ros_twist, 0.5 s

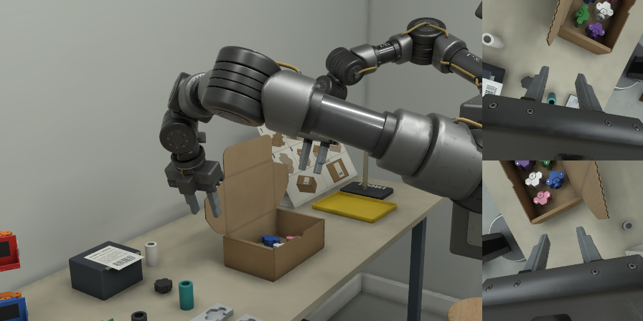R 587 -134 191, 7 36 -93, 97 -25 -2, 44. L 626 250 187, 5 -38 -93, -99 -16 1, 44. Base. Camera -123 1111 607, 58 -77 -27, -80 -60 -3

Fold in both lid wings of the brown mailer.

right_twist: {linear: {x: 0.112, y: -0.051, z: 0.014}, angular: {x: 0.05, y: -0.04, z: 0.36}}
right_gripper: {position: 0.044}
left_twist: {linear: {x: 0.062, y: -0.021, z: 0.020}, angular: {x: -0.02, y: -0.02, z: -0.29}}
left_gripper: {position: 0.044}
cmd_vel: {linear: {x: 0.000, y: 0.000}, angular: {z: 0.000}}
